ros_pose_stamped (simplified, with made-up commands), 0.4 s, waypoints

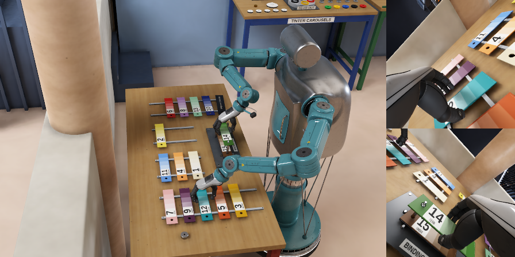R 401 -1 99, 0 -1 -100, 100 0 0, 40, tips 14 19 124, 21 74 125, 4 74 126. L 563 357 43, 0 1 -100, -100 1 0, 51, tips 15 -14 125, 21 -80 125, 4 -80 125. Base. Camera 822 1532 1333, -13 -78 -61, -99 15 2
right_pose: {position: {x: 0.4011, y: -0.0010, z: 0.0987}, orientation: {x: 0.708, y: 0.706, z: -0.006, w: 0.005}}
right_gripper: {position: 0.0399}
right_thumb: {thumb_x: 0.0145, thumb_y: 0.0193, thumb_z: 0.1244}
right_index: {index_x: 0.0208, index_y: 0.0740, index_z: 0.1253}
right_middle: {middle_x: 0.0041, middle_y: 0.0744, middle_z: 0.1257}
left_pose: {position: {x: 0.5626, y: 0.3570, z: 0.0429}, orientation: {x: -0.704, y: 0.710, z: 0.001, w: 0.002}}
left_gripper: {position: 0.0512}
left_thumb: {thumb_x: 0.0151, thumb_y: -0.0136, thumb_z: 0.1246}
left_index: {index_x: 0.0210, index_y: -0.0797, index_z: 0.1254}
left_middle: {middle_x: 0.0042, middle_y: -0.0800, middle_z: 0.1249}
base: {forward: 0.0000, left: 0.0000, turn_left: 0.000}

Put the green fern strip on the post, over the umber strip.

right_pose: {position: {x: 0.4006, y: -0.0010, z: 0.0694}, orientation: {x: 0.708, y: 0.706, z: -0.006, w: 0.005}}
right_gripper: {position: 0.0253}
right_thumb: {thumb_x: 0.0160, thumb_y: 0.0347, thumb_z: 0.1207}
right_index: {index_x: 0.0202, index_y: 0.0635, index_z: 0.1233}
right_middle: {middle_x: 0.0043, middle_y: 0.0680, middle_z: 0.1242}
left_gripper: {position: 0.0510}
left_thumb: {thumb_x: 0.0151, thumb_y: -0.0139, thumb_z: 0.1246}
left_index: {index_x: 0.0208, index_y: -0.0802, index_z: 0.1252}
left_middle: {middle_x: 0.0042, middle_y: -0.0801, middle_z: 0.1248}
